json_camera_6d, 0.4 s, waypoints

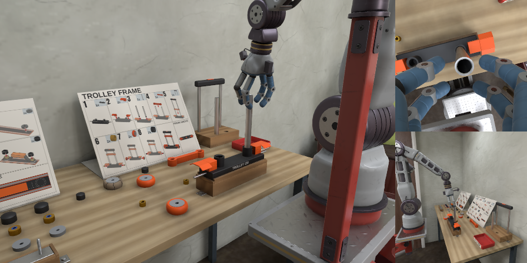R 169 -92 922, -6 88 46, 88 -17 44, 40, tips 18 -26 146, 18 30 147, -18 23 146, -18 -23 146. Base. Camera 426, 0 -96 -28
{"arm": {"position": [0.169, -0.092, 0.922], "rotation": [-0.472, -0.435, 0.767, 0.880, -0.171, 0.444], "gripper": 0.040, "thumb": [0.018, -0.026, 0.146], "index": [0.018, 0.030, 0.147], "middle": [-0.018, 0.023, 0.146], "ring": [-0.018, -0.023, 0.146]}, "base": [0.000, 0.000, 0.000]}

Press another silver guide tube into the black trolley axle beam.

{"arm": {"position": [0.167, -0.119, 0.918], "rotation": [-0.472, -0.434, 0.767, 0.880, -0.171, 0.444], "gripper": 0.034, "thumb": [0.018, -0.024, 0.146], "index": [0.018, 0.025, 0.146], "middle": [-0.018, 0.024, 0.147], "ring": [-0.018, -0.024, 0.147]}, "base": [0.000, 0.000, 0.000]}
